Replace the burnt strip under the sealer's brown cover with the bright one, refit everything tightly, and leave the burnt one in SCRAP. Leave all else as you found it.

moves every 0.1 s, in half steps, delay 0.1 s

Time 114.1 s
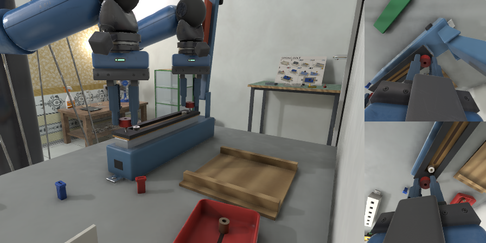C515 R474532362500600500599500510023e397488377 L506532409500600500600500510024e445481460

R500508500 L500508500
R500510500 L500510500
R500510500 L500508500
hold
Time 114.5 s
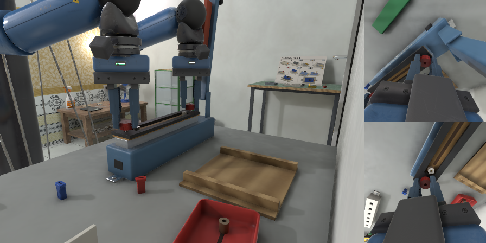C515 R474534362500600500599500510023e397488377 L506533409500600500600500509023e445481460

L499502502
hold
hold
R500502500500546500500 L500500502500546500500
R500502500500594500500 L500500502500592500500
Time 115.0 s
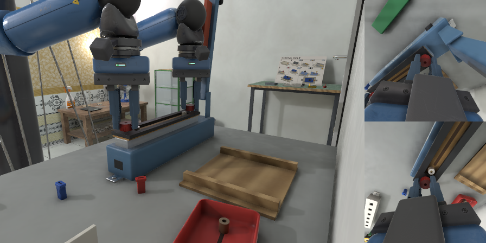C515 R474534362500600500600500505023e397488377 L506534409500600500600500504023e445481460

R500502500500608500500 L500500502500608500500
R500502500500610500500 L500500502500610500500
R500502500500610500500 L500500502500610500500
R500502500500610500500 L502500501500610500500
